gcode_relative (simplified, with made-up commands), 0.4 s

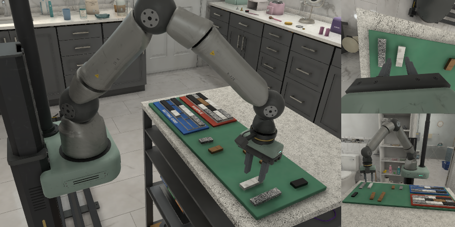R 458 -343 66, 0 1 -100, -29 96 1, 38. Base. Camera -64 -863 643, 38 79 -49, 91 -42 2

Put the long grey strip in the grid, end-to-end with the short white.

G91 G1 X3.2 Y-47.1 Z-14.9 A0.1 B-0.1 C-10.7 S37.8
